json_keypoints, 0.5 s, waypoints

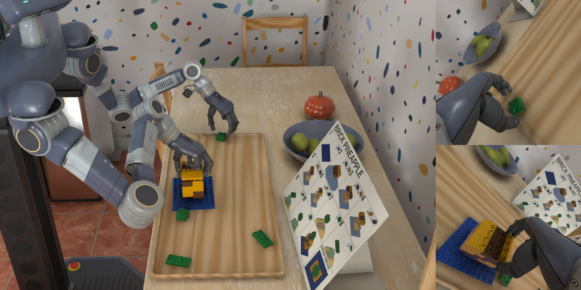R 427 -27 849, -1 -9 -100, 100 5 -1, 57, tips 15 11 125, 24 83 125, 7 83 125, -10 42 56, -22 42 51. L 518 321 790, 0 0 -100, -91 42 0, 51, tips 15 -14 124, 24 -79 125, 6 -79 125, -10 -40 66, -21 -39 60. Base. Camera 512 -1270 1734, 0 84 -54, 100 -1 -2
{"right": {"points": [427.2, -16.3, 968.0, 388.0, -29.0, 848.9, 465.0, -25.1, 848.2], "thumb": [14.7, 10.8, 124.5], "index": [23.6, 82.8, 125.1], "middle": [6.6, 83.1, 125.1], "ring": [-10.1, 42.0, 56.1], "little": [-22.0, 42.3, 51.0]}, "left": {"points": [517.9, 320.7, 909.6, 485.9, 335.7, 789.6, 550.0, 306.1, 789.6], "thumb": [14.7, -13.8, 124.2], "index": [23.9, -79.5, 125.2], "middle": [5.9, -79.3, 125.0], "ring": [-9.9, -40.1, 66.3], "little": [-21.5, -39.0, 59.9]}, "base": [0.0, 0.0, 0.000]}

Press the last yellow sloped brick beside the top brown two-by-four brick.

{"right": {"points": [425.5, -15.8, 961.1, 394.3, -28.3, 841.7, 456.7, -24.8, 841.4], "thumb": [18.0, 53.6, 112.5], "index": [21.8, 60.0, 121.4], "middle": [5.5, 62.2, 119.1], "ring": [-10.5, 41.5, 56.7], "little": [-21.7, 42.3, 50.8]}, "left": {"points": [517.1, 320.7, 910.2, 485.2, 335.7, 790.2, 549.1, 306.2, 790.2], "thumb": [15.3, -13.3, 124.2], "index": [24.4, -79.7, 125.2], "middle": [5.9, -79.5, 125.1], "ring": [-10.1, -40.2, 66.6], "little": [-21.3, -39.0, 60.0]}}
